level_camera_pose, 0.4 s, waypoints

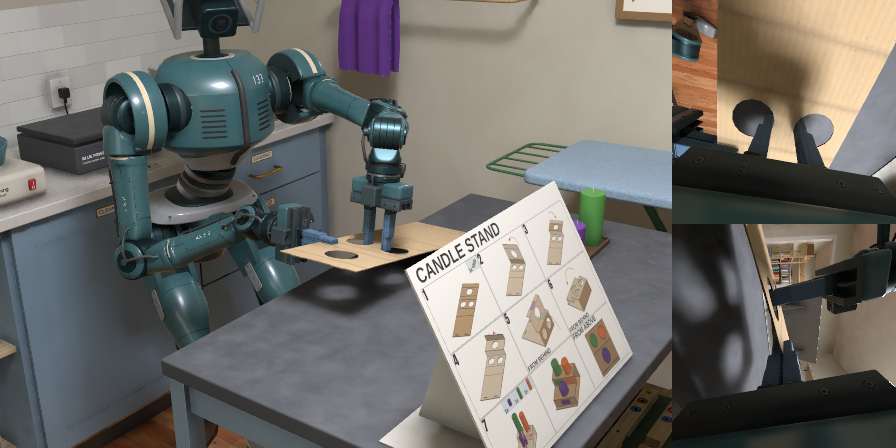R -26 598 1479, 77 -2 -64, 10 -98 15, 1. L 63 602 1486, -10 98 -15, 79 -1 -61, 30. Camera 1498, -1 35 94, 100 3 0
R493649620577498436510402515001 L516650622490598485579499439030

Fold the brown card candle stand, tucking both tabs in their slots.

R493650620577498436510402515000 L516650622490598485579499439045
